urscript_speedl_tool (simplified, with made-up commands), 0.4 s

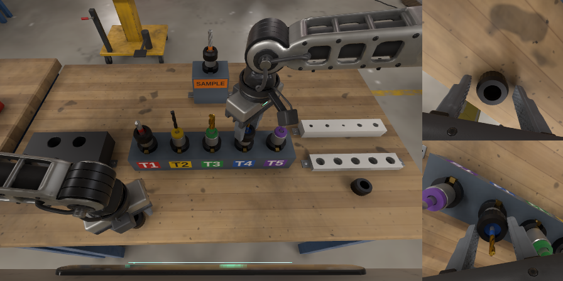R 83 392 284, 0 100 0, -75 0 -67, 41. L -178 498 108, 0 100 0, 87 0 49, 59. Base. Head 0 57. Camera 518, 0 84 54, 100 0 0

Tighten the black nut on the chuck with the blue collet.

right: speedl(in_tool([0.000, 0.000, 0.000, 0.00, 0.00, 0.85]), a=5)
right: rq_move(252)
left: speedl(in_tool([0.000, 0.000, 0.000, 0.00, 0.00, 0.00]), a=5)
left: rq_move(118)
set_base([0.000, 0.000, 0.000])
set_head([0.00, 0.00])
